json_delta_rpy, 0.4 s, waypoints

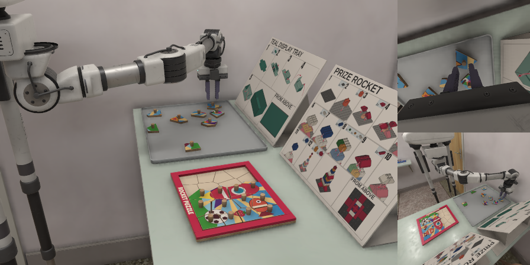R 786 384 56, -1 0 -100, 100 -1 -1, 24. Base. Camera 472 -994 526, 17 90 -41, 98 -19 -2

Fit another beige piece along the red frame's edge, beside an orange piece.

{"arm": {"position": {"x": 1.6, "y": 4.5, "z": -27.2}, "rotation": {"roll": 0.1, "pitch": -0.8, "yaw": 0.5}}, "base": {"forward": 0.0, "left": -0.1, "turn_left": 0.0}}
